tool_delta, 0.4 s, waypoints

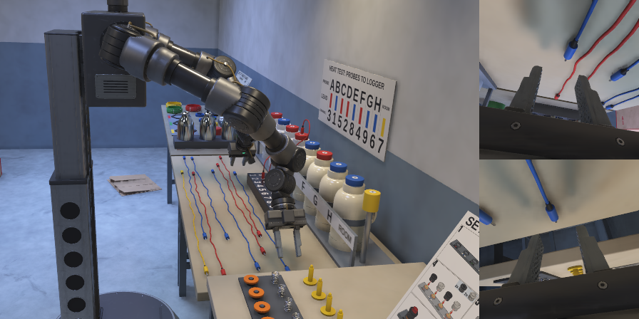R 170 646 1166, 13 78 -62, 98 -2 18, 42. L 23 642 1935, -14 80 59, -97 0 -23, 42. Base. Camera 1460, 1 31 95, 100 -5 0

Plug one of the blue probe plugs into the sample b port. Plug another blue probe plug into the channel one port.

R501494509501496498500 L507511510503493503500 B500500500
